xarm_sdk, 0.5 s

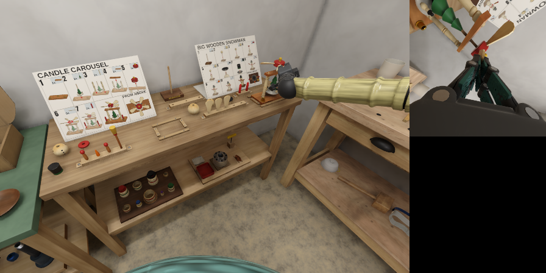R 1027 -345 1035, 98 -20 -6, 15 49 86, 3. Base. Head 3 43. Camera 133 3 1393, 73 3 -68, 5 -100 0
arm.set_servo_cartesian([1027.1, -345.4, 1035.1, 93.7, 30.4, 80.3])
arm.set_gripper_position(21)
base.move(0.0, 0.0, 0.0)
head.move(2.6, 42.8)

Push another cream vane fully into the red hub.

arm.set_servo_cartesian([1033.9, -313.4, 1035.2, 93.6, 30.2, 60.7])
arm.set_gripper_position(0)
